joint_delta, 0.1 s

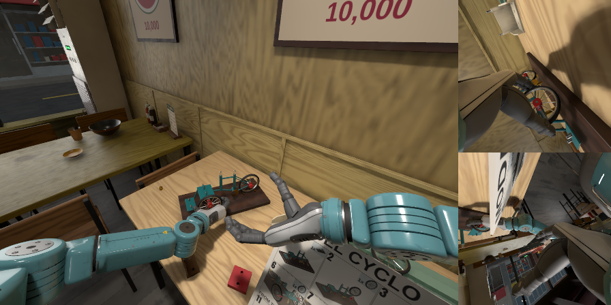R joints 88 53 -84 136 56 -28 -90, 449 -18 320, 80 60 -3, -50 64 -59, 96, tips 15 -16 121, 21 110 122, 4 110 123. L joints 64 28 -89 82 -23 -41 21, 657 120 68, 84 37 -39, -40 92 2, 92, tips 16 7 125, 21 -101 125, 4 -99 126. Torso joints 284. Base. Head 5 31. Camera 167 8 602, 85 7 -52, 8 -100 0

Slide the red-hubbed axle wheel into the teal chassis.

R500500500500500500500499t500500501i500500500m500500500 L503498502486500516502485t500480503i499514502m500505500 B500500500
